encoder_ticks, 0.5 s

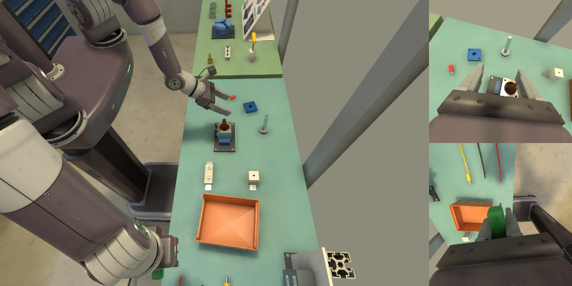R joints 45 25 30 94 0 31 -142, 336 -462 1093, 0 0 -100, -99 -13 0, 24. L joints -31 15 84 69 -138 41 -11, 470 61 1014, 76 6 -65, 7 -100 -2, 70. Torso joints 903. Base. Camera 479 -482 1602, -7 53 -85, 100 4 -6
2557,2336,2387,3116,2047,2402,428,24,1701,2224,3007,2836,480,2514,1925,70,903,0,0,2048

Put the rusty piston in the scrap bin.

2556,2333,2391,3116,2047,2401,429,0,1624,2360,2994,2737,489,2534,1952,70,903,0,0,2048
